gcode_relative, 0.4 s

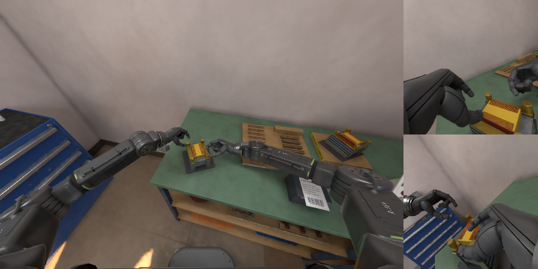R 506 -35 968, -38 89 -26, 92 39 -1, 17, tips 12 19 104, 13 60 105, 6 37 62, -8 34 55, -18 33 50. L 544 71 999, 14 -56 -82, -88 31 -36, 16, tips 13 -19 104, 13 -60 106, 5 -36 62, -8 -34 55, -18 -32 50. Base. Head 0 46. Camera 135 0 1463, 69 0 -72, 0 -100 0

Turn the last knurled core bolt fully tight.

T2 G91 G1 X13.3 Y1.5 Z-9.0 A-6.0 B9.1 C11.9 S16.5
